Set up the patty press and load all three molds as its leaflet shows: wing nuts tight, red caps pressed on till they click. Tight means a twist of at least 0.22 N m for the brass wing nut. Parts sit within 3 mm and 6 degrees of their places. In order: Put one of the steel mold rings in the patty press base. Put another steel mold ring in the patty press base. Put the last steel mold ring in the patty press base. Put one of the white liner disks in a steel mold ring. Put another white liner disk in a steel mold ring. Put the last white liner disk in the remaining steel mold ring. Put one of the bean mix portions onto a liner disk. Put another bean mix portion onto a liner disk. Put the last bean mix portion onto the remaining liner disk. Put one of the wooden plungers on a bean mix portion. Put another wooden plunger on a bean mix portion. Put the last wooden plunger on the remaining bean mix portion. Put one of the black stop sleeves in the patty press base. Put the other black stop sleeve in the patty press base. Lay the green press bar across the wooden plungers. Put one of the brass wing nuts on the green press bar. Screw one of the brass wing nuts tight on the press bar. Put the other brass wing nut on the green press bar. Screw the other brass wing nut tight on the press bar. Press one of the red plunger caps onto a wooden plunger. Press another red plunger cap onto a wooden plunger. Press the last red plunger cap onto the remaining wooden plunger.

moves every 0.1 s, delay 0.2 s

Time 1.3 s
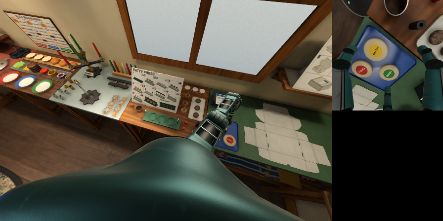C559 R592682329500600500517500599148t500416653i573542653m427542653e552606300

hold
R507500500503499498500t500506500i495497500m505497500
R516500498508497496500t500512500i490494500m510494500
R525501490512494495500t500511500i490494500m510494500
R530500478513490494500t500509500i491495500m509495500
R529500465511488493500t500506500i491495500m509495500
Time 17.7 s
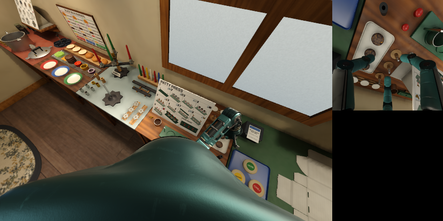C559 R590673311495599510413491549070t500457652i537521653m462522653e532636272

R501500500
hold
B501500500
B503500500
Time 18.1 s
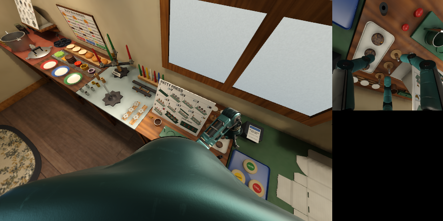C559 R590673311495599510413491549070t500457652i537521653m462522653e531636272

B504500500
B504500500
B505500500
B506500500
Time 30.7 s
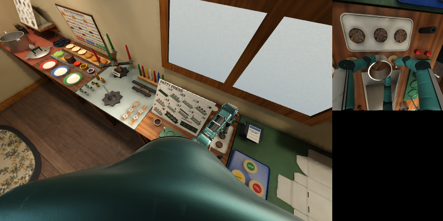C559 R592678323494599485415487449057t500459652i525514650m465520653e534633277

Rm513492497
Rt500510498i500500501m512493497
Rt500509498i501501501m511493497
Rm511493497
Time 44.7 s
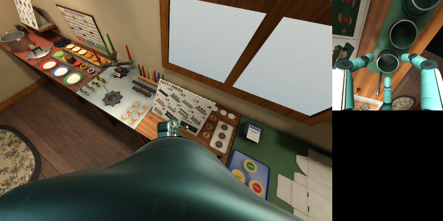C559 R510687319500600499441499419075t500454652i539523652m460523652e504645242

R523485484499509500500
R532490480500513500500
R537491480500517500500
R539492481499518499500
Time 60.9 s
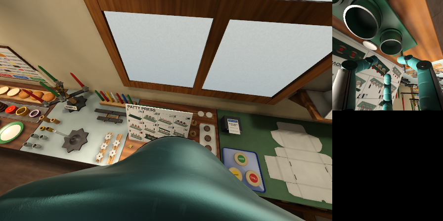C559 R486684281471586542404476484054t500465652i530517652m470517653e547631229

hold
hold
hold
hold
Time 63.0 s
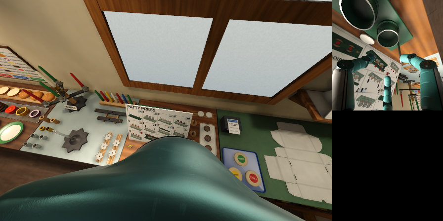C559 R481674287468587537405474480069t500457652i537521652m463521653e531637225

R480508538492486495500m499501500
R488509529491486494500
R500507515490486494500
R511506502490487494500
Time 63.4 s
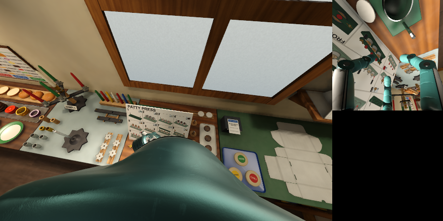C559 R473674301468592522409476467067t500458652i536521652m464521652e513644235

R523511488489490493500
R532516479488491492500
R536519475488493492500
R536520475487496492500
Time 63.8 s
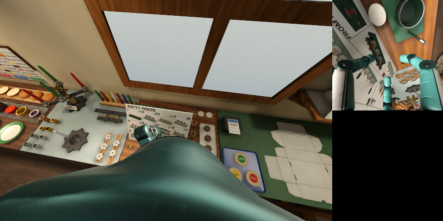C559 R479680301476597498415478453068t500458652i536521652m463521652e507645240

R531519481486498491500
R524516489486499492500
R516511496488500494500
R509507500491501495500
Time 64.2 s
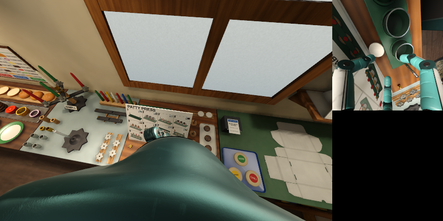C559 R492687292487597479415478451068t500458652i536521652m463521652e507644236

R504503501495501497500
hold
hold
hold
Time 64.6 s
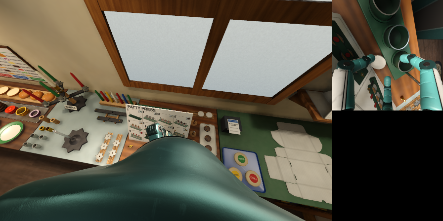C559 R498691291493594465414477455068t500458652i536521652m463521652e505645240

hold
hold
R500506500500499500500
R500512499501499500500
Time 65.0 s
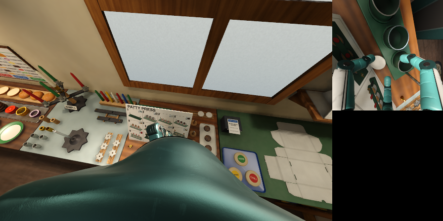C559 R498690291494594465413478455068t500458652i536521652m463521652e505645241

R500515499
R501515500
R501514500
R500512500
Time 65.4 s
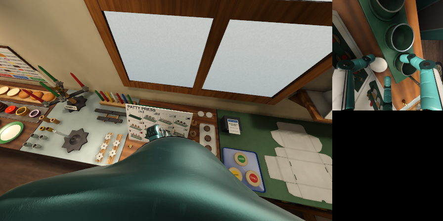C559 R498696291494594466414478454068t500458652i536521652m463521652e506645240

R500510500
R500508500
R500504500
hold
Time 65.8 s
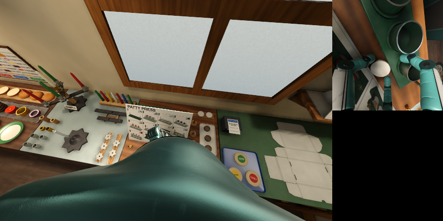C559 R498701290494594466414478454068t500458652i536521652m463521652e506644239

hold
Rt500505500i496498500m504497500
hold
Rt500505500m504497500
Rt500503500i496497500m504498500
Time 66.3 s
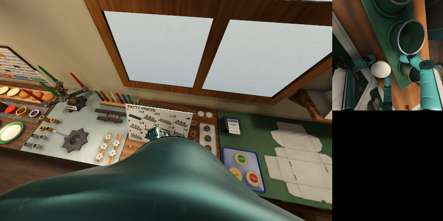C559 R498701290494594466414478454063t500462652i536521652m466520653e506644239

Rt500499500m500500499
Rt500501500i499499500m501499500
Rt500505499i495497499m506497499
Rt500509498i490494498m510494498
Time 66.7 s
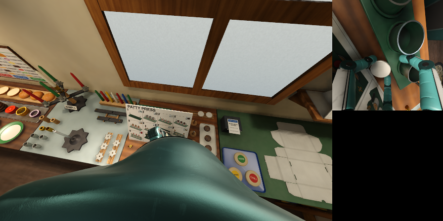C559 R498701291494594466414478454062t500462653i535520653m466519652e506645239

Rt500510497i487493496m512493496
hold
R500496500t500510497i494496498m513493496
R500488500t500510498
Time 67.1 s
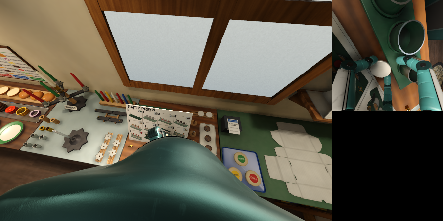C559 R498701291494594466414478454052t500464652i525515650m468518652e506644239

R500481500
R500479500t500509498i501500501m511493497
R500478496502498500500t500508498i502501501m510494498
R499477489505496501500t500506498i504502501m508495498
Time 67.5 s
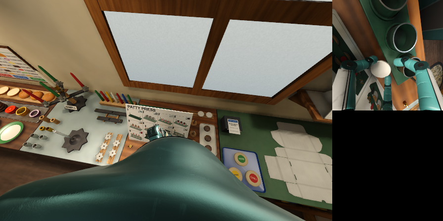C559 R498695291494594466414478454049t500464652i522512649m468518652e506645239

R497476483508493501500t500505499i505503502m506496499
R493475480511490500500t500504499i505503502m505497499
R490477481511487500500t500505499i503501501m506496499
R488480485510486501500t500506499i500500499m508495498
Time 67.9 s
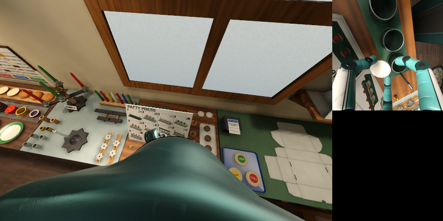C559 R497685286496597476418483445053t500464652i526515651m468519653e509644233

R489486487509485501500i498499499
R491493488508485501500t500507498m509495497
R494503488507484501500
R496513487507484501500t500506498m508495498
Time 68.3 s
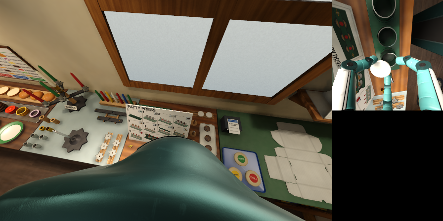C559 R492677279499600492435494425053t500464653i526515651m468519653e525639226

R498520488506486501500i501500500m507496498
R500523491504490501500m508495498
R501519494502494501500t500508498i499499499m510494497
R500509498501497501500t500509498i497498499m511493497
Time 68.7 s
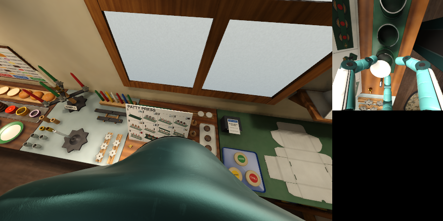C559 R491684275500600501451500413052t500464652i526515651m468519652e538635227

Rt500510498i496498499m512493497
hold
Rt500508498i499500500m511494497
Rt500506498i503502501m508495498
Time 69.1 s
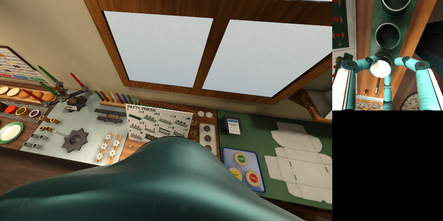C559 R491687274499600502454501411050t500465652i523513650m468519652e543633228

Rt500504499i505503502m507496499
Rt500503499i506503502m505497499
hold
hold
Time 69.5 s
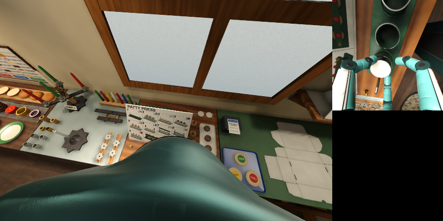C559 R491687274499600502454501411053t500464653i527516651m467519653e543633228

Rt500506498i498499499m508495497
R500502499t500508498i495497498m511494497
R500506499501500500500t500509498m511494497
R500508500t500510498i495497499m512493497
R500508500
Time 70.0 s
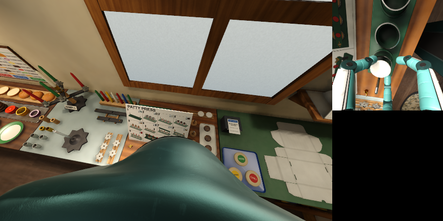C559 R491688273499600502454501411052t500464652i526515650m468518652e544633229

R500505500t500508498i500500501m510494497
Rt500505499i504502501m508496498
Rt500502499i508505502m503498499
Rt500501500i509505502m502499500
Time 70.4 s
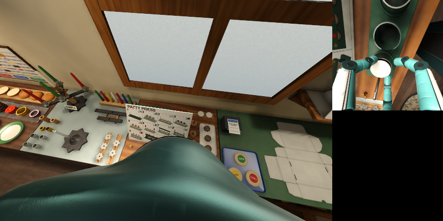C559 R491691273499600503454502411049t500465653i522513650m468519653e544633229

hold
Rt500505499i499500500m506497499
Rt500509498i493496498m511494497
Rt500504499i496498499m505497499
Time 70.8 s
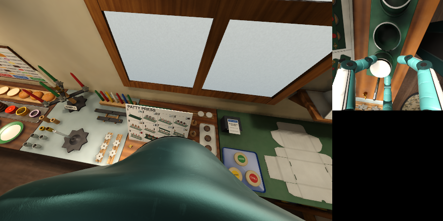C559 R491691273499600503454502411058t500463653i531518652m467519653e544633229

Rt500499500i502501500m499500500
Rt500498500i506503501m499501500
Rt500497500i506503501m498501500
Rt500497500i505503501m498501500
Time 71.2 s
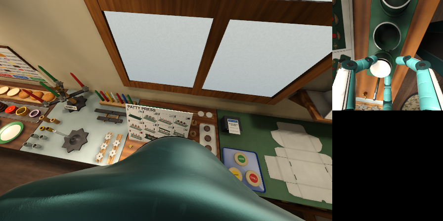C559 R491691273499600503454502411056t500463653i528516651m467519653e544633229

Rt500497500m497502500
Rt500492500i507504500m493504500
Rm495503500
Rt500496500
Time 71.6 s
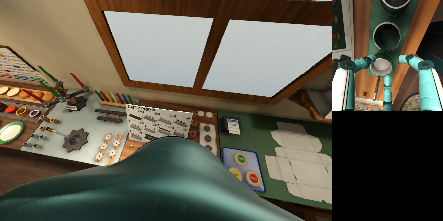C559 R491691273499600503454502411064t500460653i534519652m465520653e544633229

hold
hold
hold
R496494498499503502500
R491489497499507504500
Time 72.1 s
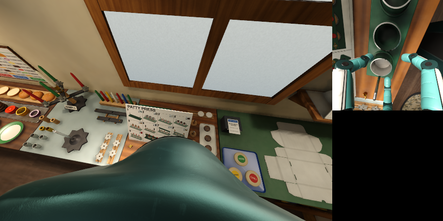C559 R491691273499600503454502411076t500454653i539523652m460523653e544633229

R488489496499510506500
R487490496498513507500
R486492497498514508500
R487493498498513507500
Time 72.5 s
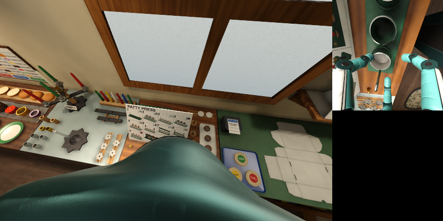C559 R487687272493600502446498416076t500454653i540523652m460523653e543634231

R489494499498513507500
R490496501499513506500
R491497503499512506500
R492497504499511506500
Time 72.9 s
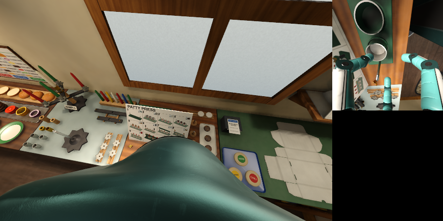C559 R482684271482598502430489429076t500454653i540523652m460523653e539635232

R493497504499512506500
R493498505499512506500
R492498507499513506500
R493498508499514506500
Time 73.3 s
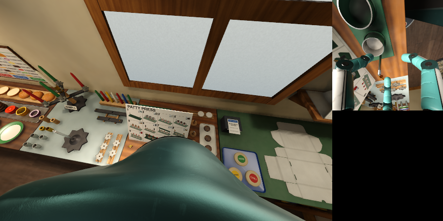C559 R478682273474596505420481443076t500454653i540523652m460523653e536637230

R493499510499515507500
R493499511500516508500
R494499511500517508500
R495499512499517507500
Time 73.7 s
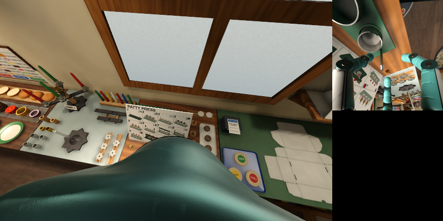C559 R474682277466593510412472462076t500454653i540523652m460523653e532638228

R495500513499517507500
R495500513499517507500
R496499513499517508500
R496499513499517508500
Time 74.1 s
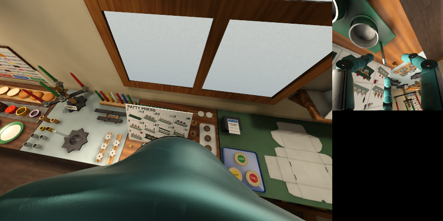C559 R471681283459589521409460489076t500454653i540523652m460523653e526639226

R496499512498517507500
R497498513498516507500
R497498513499516508500
R497498513499517508500
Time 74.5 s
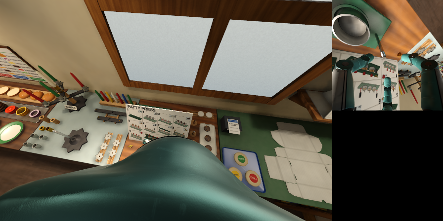C559 R469681289455584530415450514076t500454653i540523652m460523653e521640226

R498497513498517508500
R498496513498516508500
R497496512499516508500
R497495511499517508500
